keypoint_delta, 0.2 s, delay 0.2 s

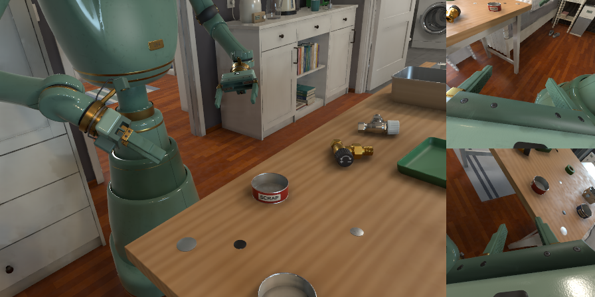R -157 302 589, 79 61 -9, 32 -53 -79, 58. L 12 345 1016, -19 45 -87, -95 15 28, 110. Camera 1168, -3 45 89, 100 8 0

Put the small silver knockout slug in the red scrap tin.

R589489456499495456487521525 L500500500
